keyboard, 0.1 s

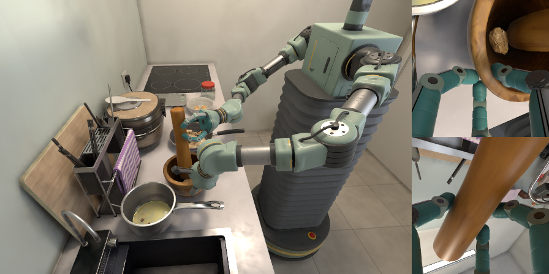R -83 432 606, -81 -4 -59, 59 -19 -79, 41, tips 0 -42 147, 17 13 143, -17 14 143. L -29 590 490, -21 91 36, -45 -42 79, 12, tips 0 22 146, 8 -6 142, -8 -6 142. Camera 689, 0 61 79, 100 0 0

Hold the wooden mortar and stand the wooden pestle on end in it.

R> a2 f2 w6 k2 l1 x15 L> x12
